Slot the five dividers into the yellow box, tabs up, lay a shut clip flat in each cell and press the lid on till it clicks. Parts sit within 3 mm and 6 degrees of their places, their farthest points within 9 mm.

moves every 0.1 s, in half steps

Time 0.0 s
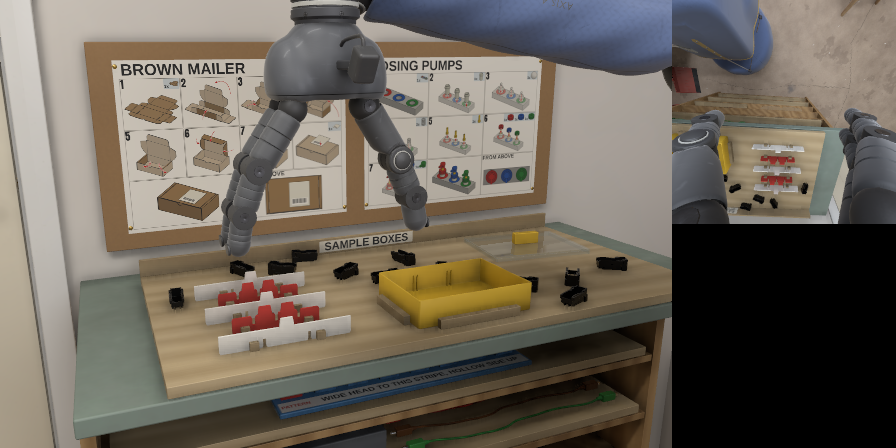C514 R500534393500600500407500463152t500408677i515590678m485590678e608498428

R501498498t500501500i500499500m500499500
R502498501500504500500t500509500i500491500m500491500
R502498504498510499500t500512500i500488500m500488500
R504500512496522495500t500511499i500489499m500489499
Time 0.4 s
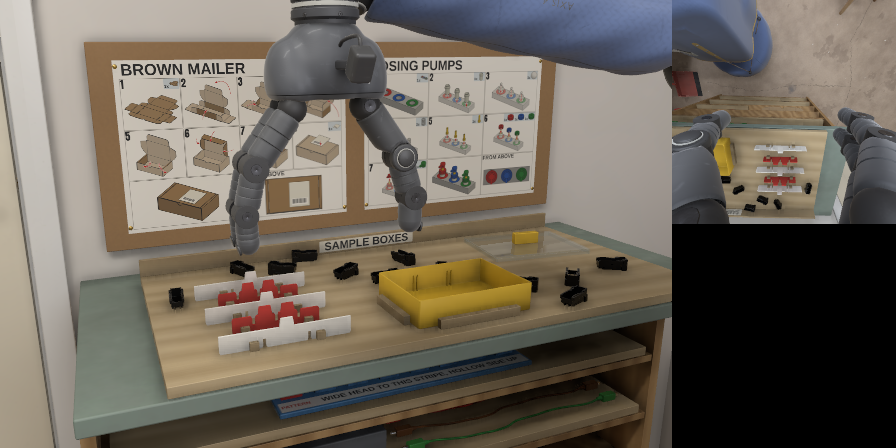C514 R500534393500600499405500468138t500419677i515579679m485579679e608498429

R506502520493536493500t500508499i500490499m500490499
R509504531489552491500t500506500i500489500m500489500
R512504538487564490500t500506500i500488500m500488500e534494533
R515504544486576489500t500506500i500488500m500488500e543492533
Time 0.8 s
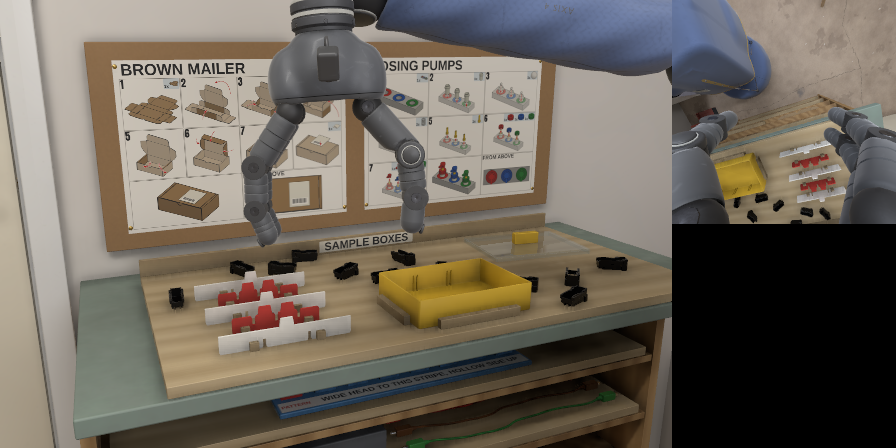C514 R502535401506599489400506507116t500427677i515566678m485566678e612498435

R516504547485584486500t500507500i500488500m500488500e551490536
R516506550487586487500t500508500i500488500m500488500e555490533
R516506550488586488500t500509500i500488500m500488500e560488528
R517506548488588488500t500509500i500488500m500488500e566486519
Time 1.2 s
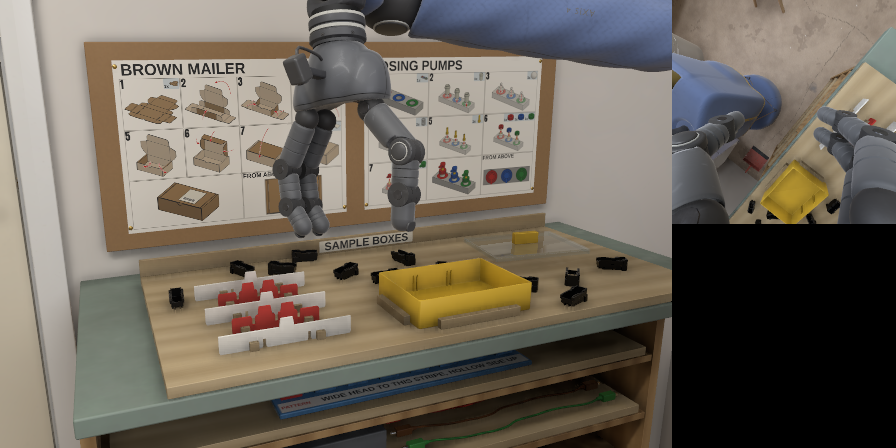C514 R505537411504597476425519563092t500437677i515551678m485551678e623496442

R517504548491588488500t500509500i500488500m500488500
R517504548493588489500t500509500i500488500m500488500
R516506547493588489500t500510500i500488500m500488500
R516506547493588489500t500510500i500488500m500488500
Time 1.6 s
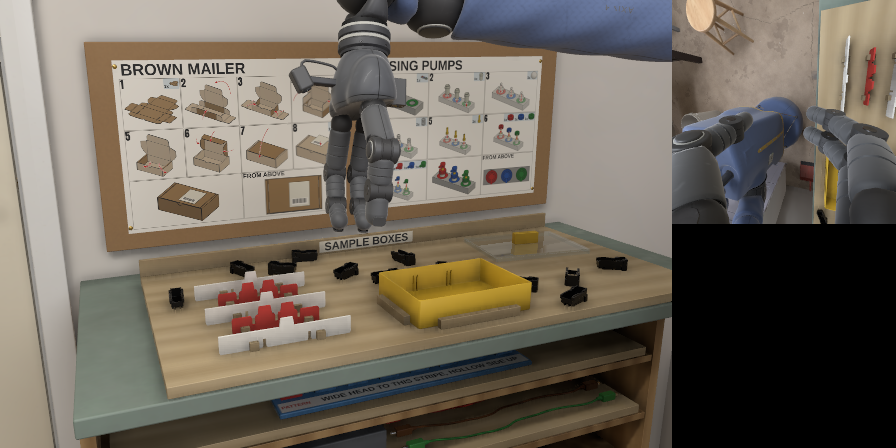C514 R508538420496595469473529592070t500447677i515539678m485539678e637493444

R515506549496588488500t500512500i500488500m500488500
R515504544498588487500t500512500i500488500m500488500
R514504542499588486500t500512500i500495500m500495500
R515506544501588487500t500512500i500495500m500495500
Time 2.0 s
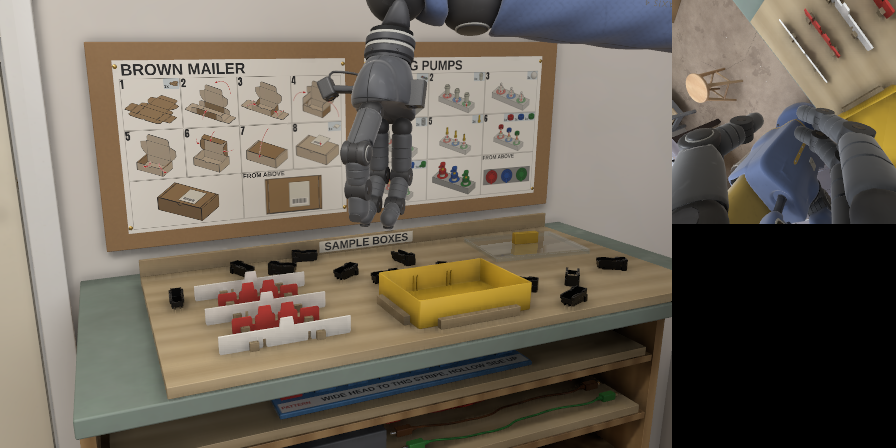C514 R512540432485595472544532584040t500463677i515526678m485526678e648490442

R514506546501588487500t500512500i500498500m500498500
R513504543504584486500t500503499i500497499m500497499
R511504540504580486500t500510496i500491497m500491497
R507504530506570487500t500502500i500499500m500499500
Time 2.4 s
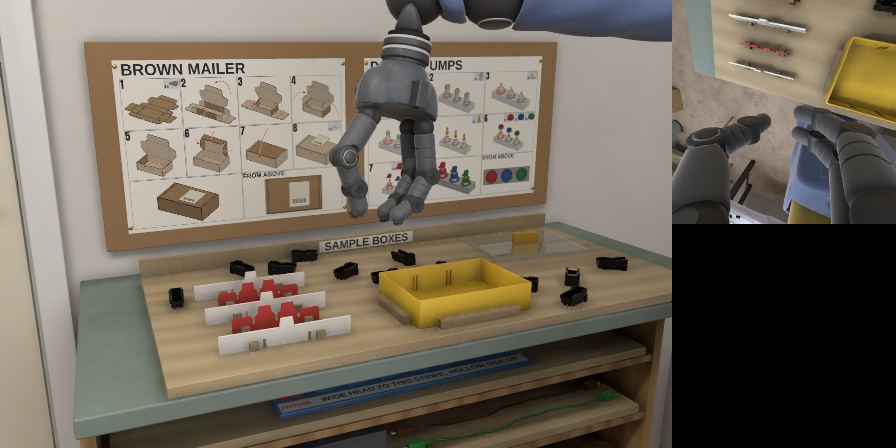C514 R514541442480597483587525543024t500474675i515520677m485520677e654488434

R508504526505556489500t500509498i500495499m500495499e494494468
R504502517502538492500t500499502i500504502m500504502e490498482
R503502511503524495500t500502500i500499500m500499500e488500488
R501500503504512498500t500498502i500504501m500504501e490498489
